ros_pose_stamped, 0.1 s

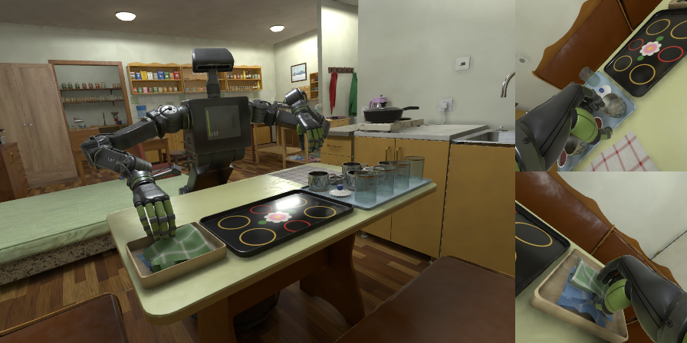R 613 -386 48, 42 3 -91, 91 8 42, 32, tips 15 23 124, 21 70 125, 4 70 125, -13 71 122, -27 73 109. L 430 202 155, -1 0 -100, -99 13 1, 43, tips 15 -18 124, 21 -76 126, 4 -76 125, -13 -76 121, -28 -78 109. Base. Camera 1251 -476 328, -85 47 -23, 50 87 -7
right_pose: {position: {x: 0.6134, y: -0.3861, z: 0.0478}, orientation: {x: 0.661, y: 0.719, z: 0.154, w: 0.147}}
right_gripper: {position: 0.0324}
right_thumb: {thumb_x: 0.0147, thumb_y: 0.0229, thumb_z: 0.1244}
right_index: {index_x: 0.0211, index_y: 0.0701, index_z: 0.1252}
right_middle: {middle_x: 0.0037, middle_y: 0.0704, middle_z: 0.1252}
right_ring: {ring_x: -0.0129, ring_y: 0.0707, ring_z: 0.1218}
right_little: {little_x: -0.0272, little_y: 0.0728, little_z: 0.1091}
left_pose: {position: {x: 0.4296, y: 0.2017, z: 0.1553}, orientation: {x: 0.661, y: -0.750, z: -0.003, w: 0.001}}
left_gripper: {position: 0.0430}
left_thumb: {thumb_x: 0.0148, thumb_y: -0.0179, thumb_z: 0.1245}
left_index: {index_x: 0.0210, index_y: -0.0758, index_z: 0.1256}
left_middle: {middle_x: 0.0038, middle_y: -0.0760, middle_z: 0.1252}
left_ring: {ring_x: -0.0125, ring_y: -0.0764, ring_z: 0.1214}
left_little: {little_x: -0.0277, little_y: -0.0784, little_z: 0.1094}
base: {forward: 0.0000, left: 0.0000, turn_left: 0.000}

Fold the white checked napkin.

right_pose: {position: {x: 0.6108, y: -0.3857, z: 0.0493}, orientation: {x: 0.661, y: 0.720, z: 0.154, w: 0.147}}
right_gripper: {position: 0.0326}
right_thumb: {thumb_x: 0.0147, thumb_y: 0.0230, thumb_z: 0.1244}
right_index: {index_x: 0.0212, index_y: 0.0706, index_z: 0.1261}
right_middle: {middle_x: 0.0037, middle_y: 0.0704, middle_z: 0.1251}
right_ring: {ring_x: -0.0135, ring_y: 0.0703, ring_z: 0.1218}
right_little: {little_x: -0.0272, little_y: 0.0730, little_z: 0.1091}
left_pose: {position: {x: 0.4296, y: 0.2020, z: 0.1552}, orientation: {x: 0.661, y: -0.750, z: -0.003, w: 0.001}}
left_gripper: {position: 0.0428}
left_thumb: {thumb_x: 0.0149, thumb_y: -0.0176, thumb_z: 0.1245}
left_index: {index_x: 0.0210, index_y: -0.0750, index_z: 0.1256}
left_middle: {middle_x: 0.0038, middle_y: -0.0752, middle_z: 0.1251}
left_ring: {ring_x: -0.0125, ring_y: -0.0757, ring_z: 0.1214}
left_little: {little_x: -0.0277, little_y: -0.0786, little_z: 0.1094}
